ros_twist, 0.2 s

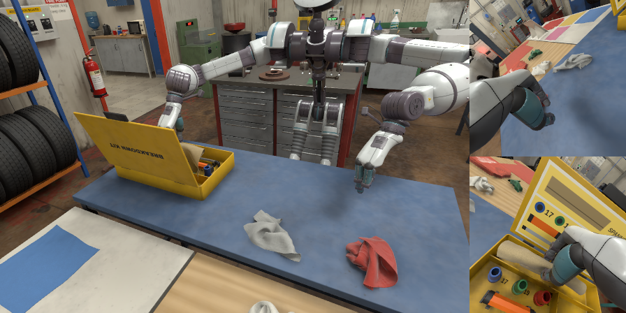R 827 -372 165, -1 1 -100, 100 -2 -1, 12, tips 21 37 154, 31 69 155, 6 70 156. L 793 315 136, 0 0 -100, -95 31 0, 9, tips 21 -38 153, 23 -79 155, 9 -55 93. Base. Camera 1564 293 668, -76 -41 -51, -44 89 -7

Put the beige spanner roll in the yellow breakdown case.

right_twist: {linear: {x: 0.004, y: -0.042, z: -0.033}, angular: {x: 0.00, y: 0.00, z: 0.00}}
right_gripper: {position: 0.000}
right_thumb: {thumb_x: 0.000, thumb_y: 0.000, thumb_z: 0.000}
right_index: {index_x: 0.000, index_y: 0.000, index_z: 0.000}
right_middle: {middle_x: 0.000, middle_y: 0.000, middle_z: 0.000}
left_twist: {linear: {x: 0.000, y: 0.000, z: 0.000}, angular: {x: 0.00, y: 0.00, z: 0.00}}
left_gripper: {position: 0.009}
left_thumb: {thumb_x: 0.000, thumb_y: 0.000, thumb_z: 0.000}
left_index: {index_x: 0.000, index_y: 0.000, index_z: 0.000}
left_middle: {middle_x: 0.000, middle_y: 0.000, middle_z: 0.000}
cmd_vel: {linear: {x: 0.000, y: 0.000}, angular: {z: 0.00}}
